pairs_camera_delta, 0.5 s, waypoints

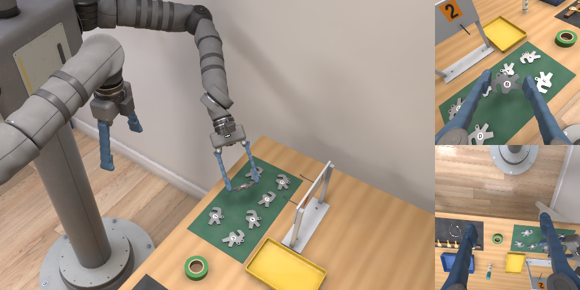R -230 2 960, -1 71 70, 34 -66 68, 124. L 72 108 1143, 30 95 -7, -95 30 6, 64. Camera 965, 1 -72 -70

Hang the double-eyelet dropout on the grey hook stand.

R: position x=+0 y=+0 z=+0 | L: position x=+41 y=+25 z=-45 rotation rx=-15.1 ry=+19.1 rz=-18.8 grip=-3
